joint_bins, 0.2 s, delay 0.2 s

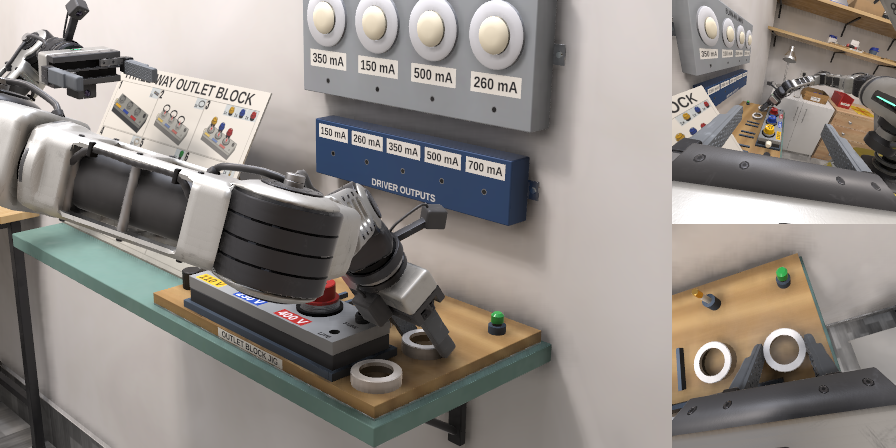R joints 68 67 -86 110 -133 55 57, 509 -311 36, 57 -1 -82, -1 -100 0, 55. L joints 21 41 11 109 -54 85 -46, 386 207 293, 8 -99 -7, -100 -8 1, 110. Torso joints 369. Camera -225 -1053 506, 60 74 -30, 78 -63 0

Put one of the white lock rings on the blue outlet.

132 130 131 131 134 134 124 104 128 128 128 128 128 128 128 255 128
